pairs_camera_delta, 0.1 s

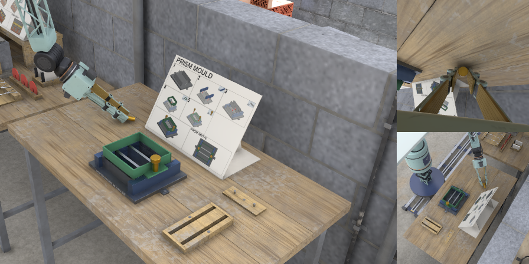R -297 -71 1783, 71 59 39, -3 -52 85, 30. Base. Camera 912, 5 -85 -52

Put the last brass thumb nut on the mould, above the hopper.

position x=+0 y=-4 z=-3 rotation rx=-0.4 ry=-0.4 rz=-0.4 grip=-30 | base forward=+0 left=+0 turn_left=+0.0
